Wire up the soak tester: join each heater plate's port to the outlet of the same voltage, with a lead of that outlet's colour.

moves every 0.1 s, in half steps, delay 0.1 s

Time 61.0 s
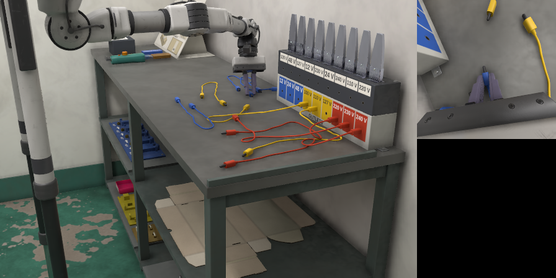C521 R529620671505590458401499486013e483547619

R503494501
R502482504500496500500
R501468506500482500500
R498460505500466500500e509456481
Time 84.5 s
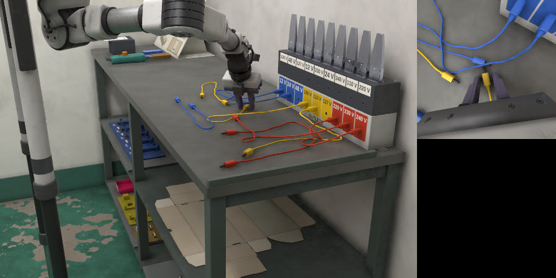C521 R524620633516591539592501461028e483533533

hold
hold
hold
hold
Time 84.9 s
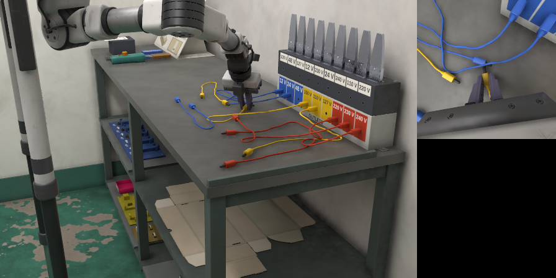C521 R524620634515591539592501462013e483533533

hold
R500480496
R499454492500504500500e488468488
R499424494500520500500e483442492
R508408499500536500500e485428505
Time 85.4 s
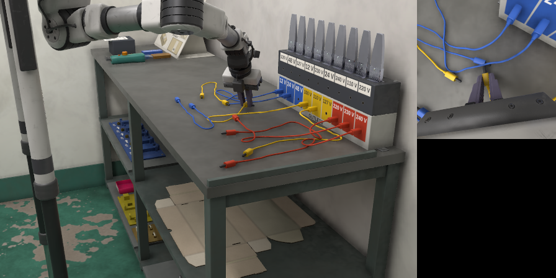C521 R524616633516591539592501460013e482530532

R531406521500554500500e500452526
R557416545502566499500e519468559
R569434557502568499500e532490578
R571450556501564497500e535504585
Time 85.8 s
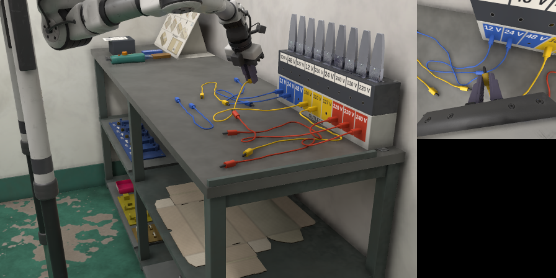C521 R530597637529591530571501430013e482519537

R560484542501550497500
R547514527499536498500
R535520515500518500500
R525508511
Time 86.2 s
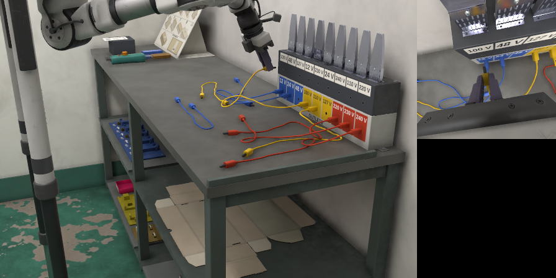C521 R543592646539590517540500408013e488521553

R515502504
R508500503
hold
hold
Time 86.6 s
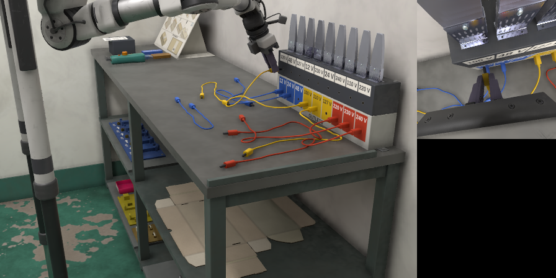C521 R547593648539590516538500407013e490523556

hold
hold
hold
R500500500500502500500
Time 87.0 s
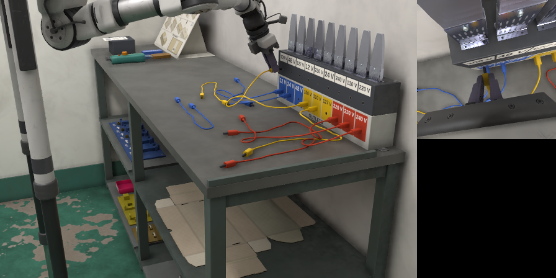C521 R547593648539590516538500407013e490523556

hold
R500500500500500500500
R503500501
R505500502
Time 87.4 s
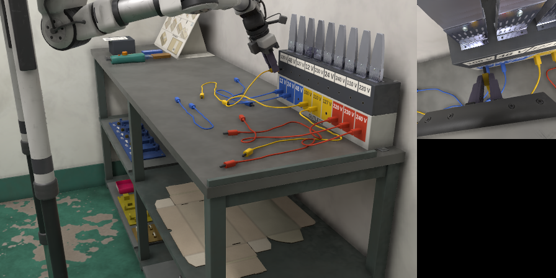C521 R547593648540590516537500407013e490523556

R506500504
R511500504
R514498507
R517498508
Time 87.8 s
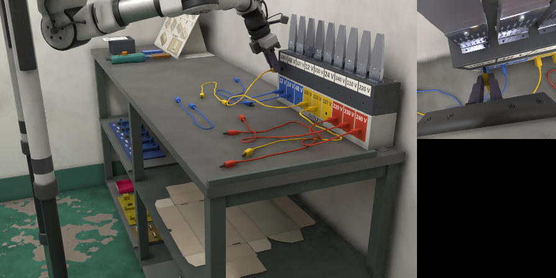C521 R549593648540590516537500407013e490524557

R519500509
R521500508501502497500e503498516
R524500509
R528500509
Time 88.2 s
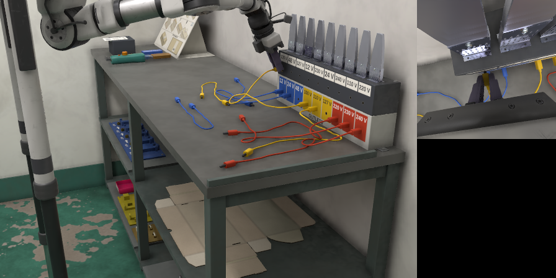C521 R551593649539591515537500407013e491524560

R524500509
hold
hold
R511502504504500494500
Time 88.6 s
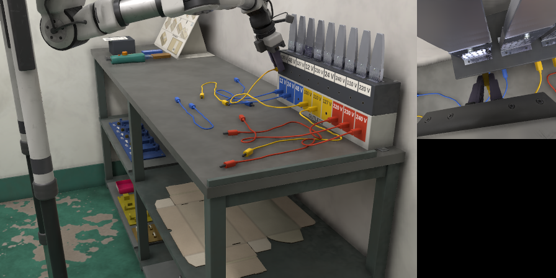C521 R552593650538591515537500407013e491525561

R499502498
R497502499
R497500499
hold
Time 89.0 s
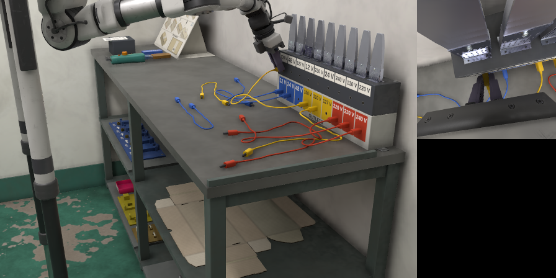C521 R552593650540590516537500407013e491524559

hold
R497500499500500500515
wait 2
R499500498
hold
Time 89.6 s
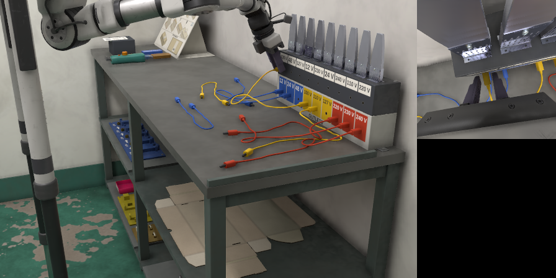C521 R551593650540590516537500407028e491524559

hold
R495490498
R487472495
R472454495500510500500e489462494
R452442495500530500500e488462499
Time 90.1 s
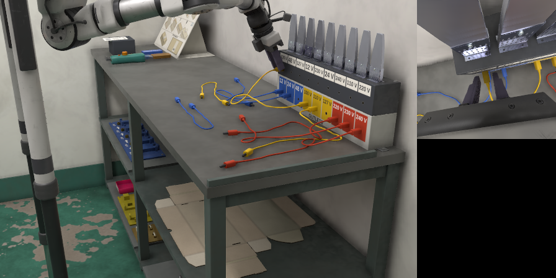C521 R550591649540590516537500407028e490523558

R428448501498550501500e497482512
R407470508499566503500e506500533
R397496514501574502500
R395520515500576500500
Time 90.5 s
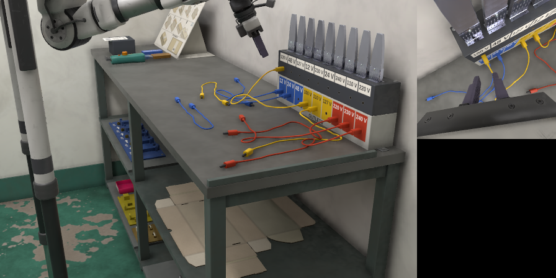C521 R536580649543590502504500400028e489518560

R398542516500578500500
R407560517501578502500e507518582
R418570512499576503500e504518579
R432572508501574502500e504528568
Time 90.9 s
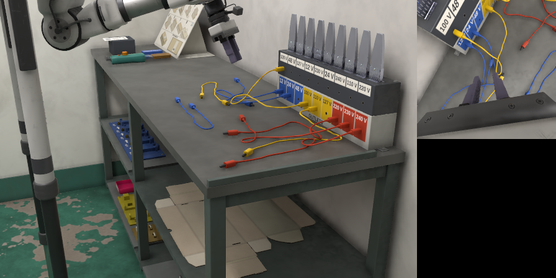C521 R514588653537590479449500414028e491520576

R451568504500562500500e505538550
R477560497501546502500e506540528
R495544493501528502500e505528507
R504526489500512500500
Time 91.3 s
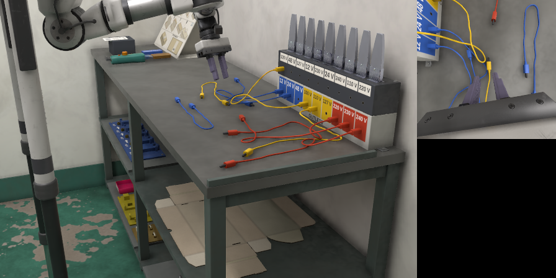C521 R503603653523590464416499445028e492527587

R503512492
R502504495
hold
R500500500
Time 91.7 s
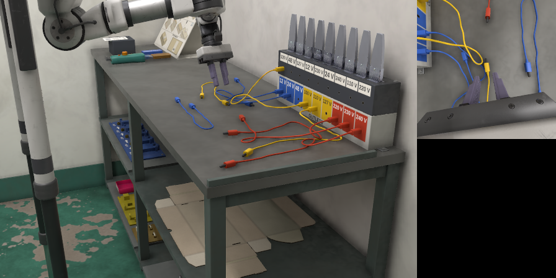C521 R504606652521590463414499450028e492529586

hold
R502514495502504499495
R504542485503510501500
R506558478501512502500
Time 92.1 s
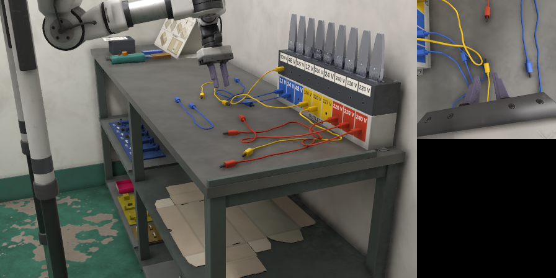C521 R504609651521591463413500451028e492529586

R507558477500508500500e505528491
R507544482e503518492
R504524489500502500500e502512495
R503512497e501506497
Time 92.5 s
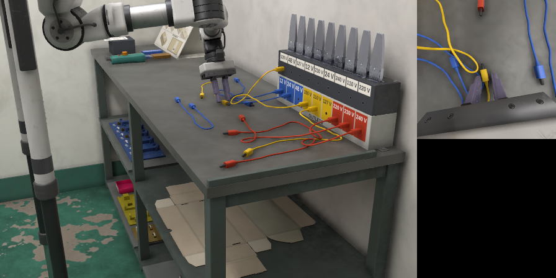C521 R505619647518591462410500456023e494535584

R502508499500500500477
hold
hold
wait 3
R496482502
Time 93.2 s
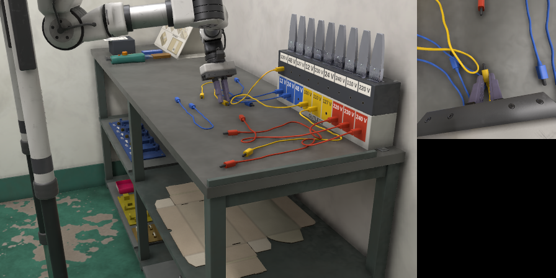C521 R506620647519591462410500456013e494536583

R493454505499498503500
R495420502500490500500e494450485
R496400491500480500500e491434474
R500390470500468500500e486428449
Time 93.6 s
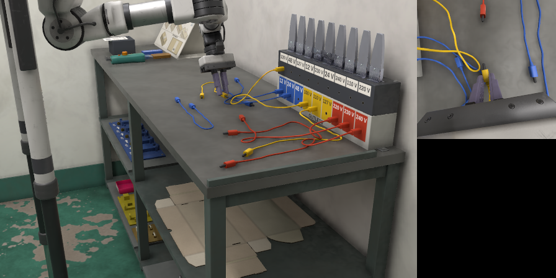C521 R505610647519591463412500453013e493531582

R506392449498462501500e482428423
R512396432497458499500e475434404
R519406424499454498500e466438393
R538434413498452501500e472486377
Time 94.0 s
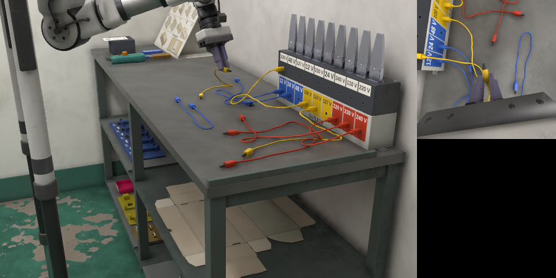C521 R506587638529591470427500431013e489515567

R559464406498452501500e472520372
R578498409500452500500
R587522414499452498500
R588540422499452498500e464538409
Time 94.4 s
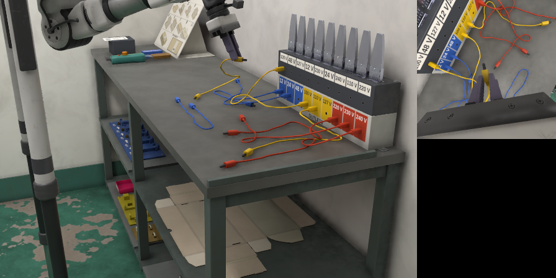C521 R518578618538591482457500410013e482516540

R588552427499452498500e465542421
R588558431499452498500e470554432
R588562433499452498500e472556442
R587562435500452500500e475552454
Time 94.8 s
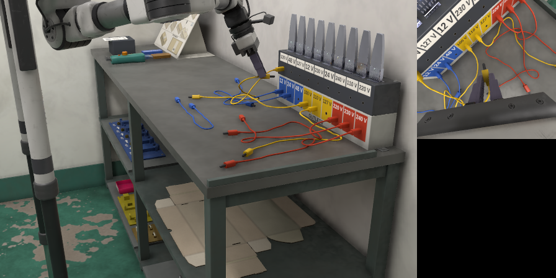C521 R536588602542590496491500400013e475526522

R587562435500454500500e484556468
R586564443499460498500e495554485
R580562454499468498500
R564556476500476500500
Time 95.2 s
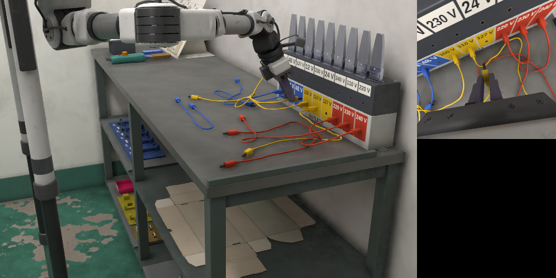C521 R555602588541590511524501403013e471537515

R549544498500482500500
R534526509500490500500
R525510511
R515502509
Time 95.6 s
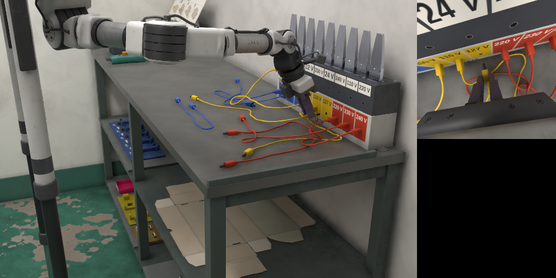C521 R566611586540590517537501407013e474546518

R507500506
R503500503
hold
R500500500
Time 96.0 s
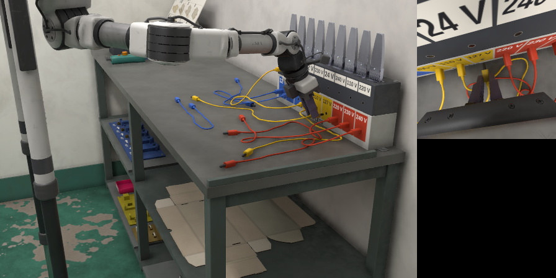C521 R569612587540590517537501407013e476546520

hold
hold
R506500504
R514500507
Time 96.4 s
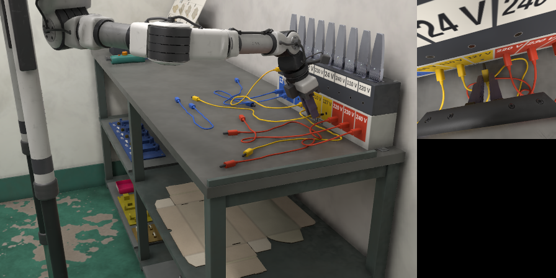C521 R569611587540590517537501407013e476546520

R516500506
R514500507
R511498504e506494508
R511500506
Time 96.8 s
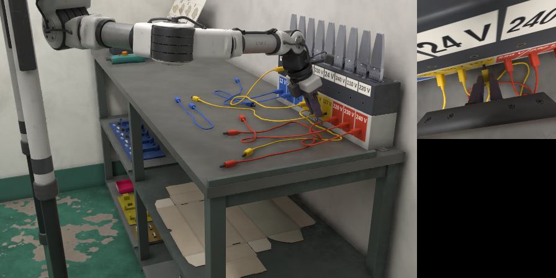C521 R572611588539590517537501407013e478547523

hold
R507500501501500497500
hold
hold
